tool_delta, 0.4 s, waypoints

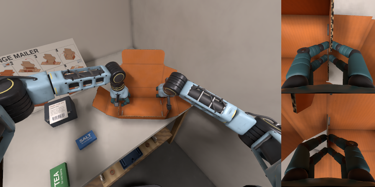R 123 490 441, -2 84 55, -100 0 -2, 0, tips 18 -9 131, 19 7 131, -19 4 130, -19 -6 130. L -101 517 400, 0 99 12, -100 0 1, 0, tips 19 10 128, 19 -3 126, -19 -6 127, -19 7 127. Base. Head -6 48. Camera 568, 0 75 67, 100 0 0

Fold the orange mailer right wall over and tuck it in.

R498500501500500500525t500489501i500513500m500517501r500485501 L500499501500498500501t500482490i500524482m500527481r500472480 B500500500 E500500
